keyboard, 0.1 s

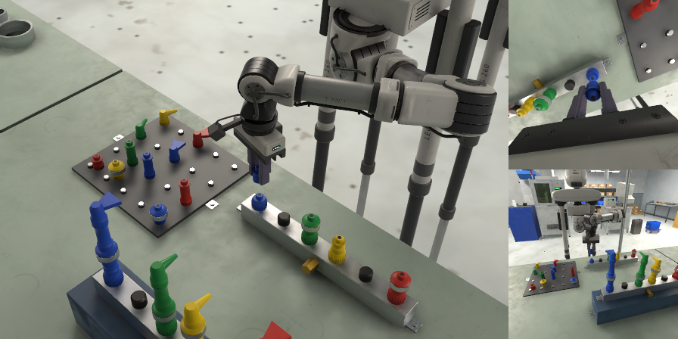R 11 842 908, 1 100 0, -56 1 83, 24. Base. Camera 966, 0 67 74, 100 0 0

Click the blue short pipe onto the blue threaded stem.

> f11 x24
